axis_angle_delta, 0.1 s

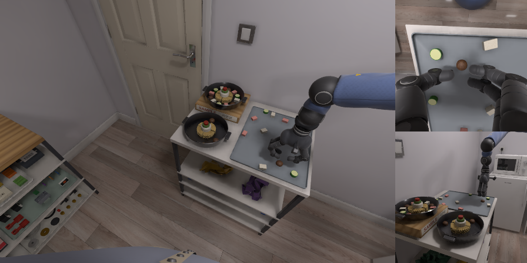R 678 -202 59, 0 0 -100, 16 99 0, 27, tips 0 -25 159, 15 24 160, -15 24 160. Camera 132 20 736, 63 22 -75, 32 -95 -1

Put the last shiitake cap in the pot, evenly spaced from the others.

position: -0.1 0.1 -1.6; rotation: -0.55 0.17 0.82 0.1; gripper: 3.4; thumb: 0.0 -0.4 0.0; index: 0.0 0.4 0.0; middle: 0.0 0.4 0.0
